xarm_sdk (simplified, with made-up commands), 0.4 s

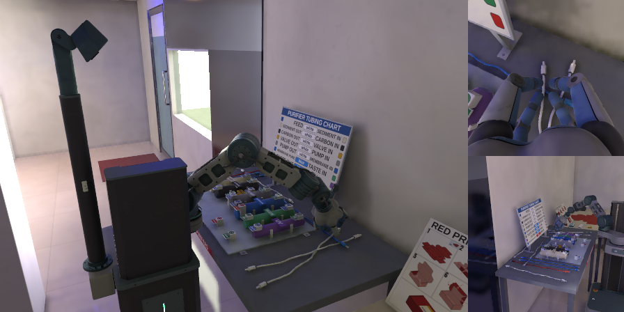R -178 -671 54, 26 -55 -79, -88 20 -44, 22, tips 0 -20 158, 20 0 157, 0 20 157, -20 0 157. Base. Camera -1074 139 728, 87 -39 -32, -41 -91 -2
arm.set_servo_cartesian([-178.1, -671.4, 53.7, -151.1, -25.6, -116.5])
arm.set_gripper_position(114)
arm.move_thumb(0.0, -20.3, 157.7)
arm.move_index(20.2, 0.0, 157.2)
arm.move_middle(0.0, 20.2, 157.2)
arm.move_ring(-20.1, 0.0, 157.2)
base.move(0.0, 0.0, 0.0)

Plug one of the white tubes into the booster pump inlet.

arm.set_servo_cartesian([-155.7, -708.0, 35.1, -150.9, -26.1, -116.1])
arm.set_gripper_position(113)
arm.move_thumb(0.0, -20.2, 157.0)
arm.move_index(20.2, 0.0, 157.1)
arm.move_middle(0.0, 20.2, 157.1)
arm.move_ring(-20.2, 0.0, 157.1)
base.move(-0.2, 0.0, 0.0)
